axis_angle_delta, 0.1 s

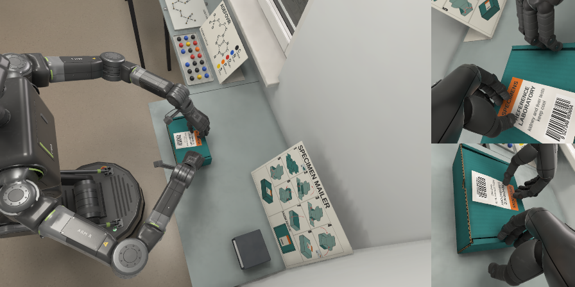R 520 -144 90, 1 0 -100, 59 81 1, 39, tips 15 20 125, 21 74 126, 4 73 125, -13 75 121, -28 77 109. L 590 -4 93, -3 4 -100, -69 73 5, 21, tips 16 -29 125, 21 -66 125, 4 -65 125, -12 -65 121, -28 -67 109. Base. Camera 394 -531 1200, 22 37 -90, 95 -31 10

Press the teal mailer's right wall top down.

right position: -0.1 -0.1 -0.6; rotation: -0.68 0.73 -0.08 0.5; gripper: 4.0; thumb: 0.0 0.0 0.0; index: 0.0 0.1 0.0; middle: 0.0 0.2 0.1; ring: 0.0 -0.1 0.0; little: 0.0 0.0 0.0
left position: 0.0 0.0 -0.3; rotation: 0.49 0.86 0.15 0.3; gripper: 2.2; thumb: -0.1 0.0 0.0; index: 0.0 -0.2 0.1; middle: 0.0 0.0 0.0; ring: 0.0 0.0 0.0; little: 0.0 0.0 0.0
base: 0.0 0.0 0.0
